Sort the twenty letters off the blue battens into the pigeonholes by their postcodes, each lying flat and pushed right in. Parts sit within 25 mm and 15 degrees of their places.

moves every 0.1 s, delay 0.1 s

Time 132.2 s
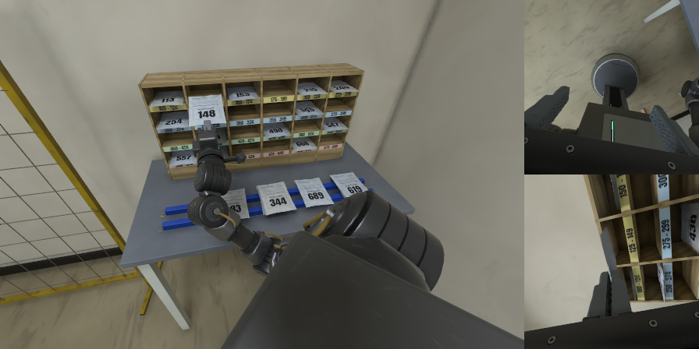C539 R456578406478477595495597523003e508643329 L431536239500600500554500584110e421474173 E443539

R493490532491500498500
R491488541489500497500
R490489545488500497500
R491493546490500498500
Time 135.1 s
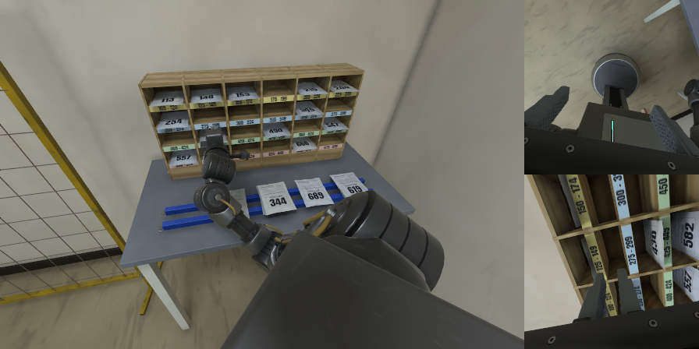C539 R458593416477500597500600500017e507641332 L431536239500600500554500584110e421474173 E443539

R517535460
R518534461
R518535461
R518534461e535513460
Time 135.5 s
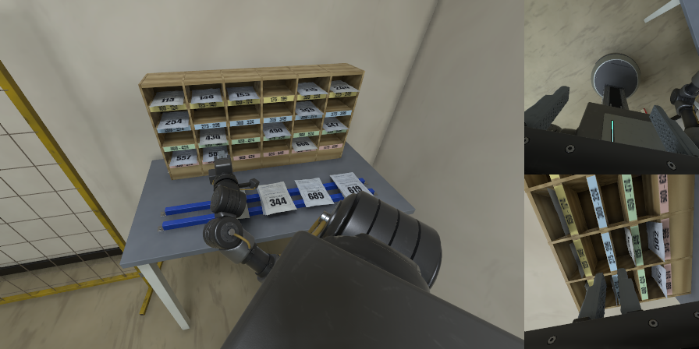C539 R465608400478500597500600500017e518650315 L431536239500600500554500584110e421474173 E443539

R518534460
R517534461
R517534462
R516532464
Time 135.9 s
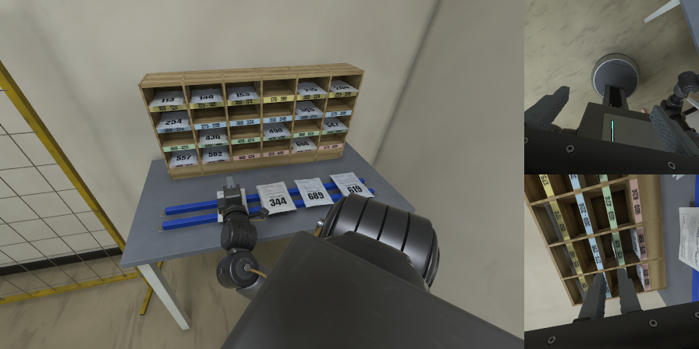C539 R473622384478500598500600500017e533654298 L431536239500600500554500584110e421474173 E443539

R512525471
R508516481
R504508491
hold
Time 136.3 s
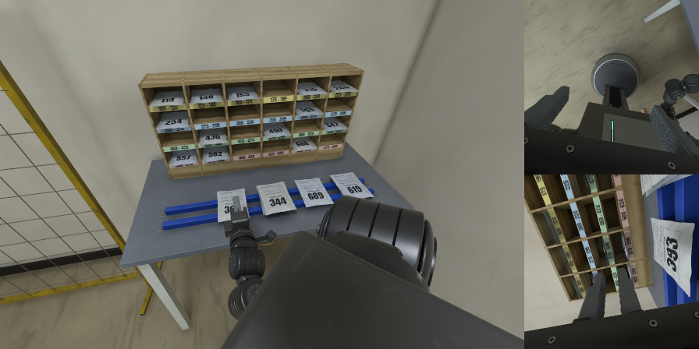C539 R477631373478500598500600500017e544654286 L431536239500600500554500584110e421474174 E443539

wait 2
R500500500
R499504500
R498511500
R497523500500501500500
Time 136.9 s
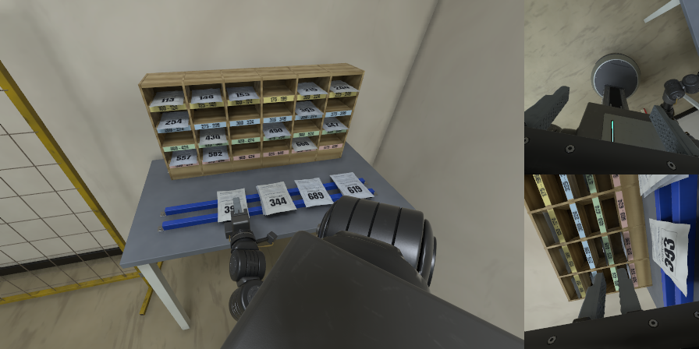C539 R477631373478500598500600500017e545654285 L431536239500600500554500584110e421474173 E443539

R495536500e503500500
R493544499500502500500e500500499
R493548499
R493541502
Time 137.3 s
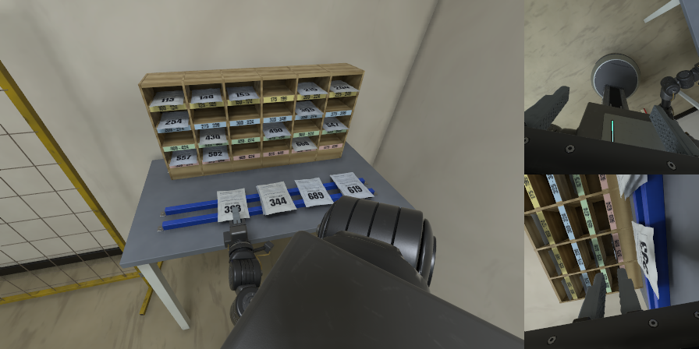C539 R476644373480500598500600500017e546654285 L431536239500600500554500584110e421474173 E443539

R494529509500501500500
R495515513
R497506512
R499501508499500500500
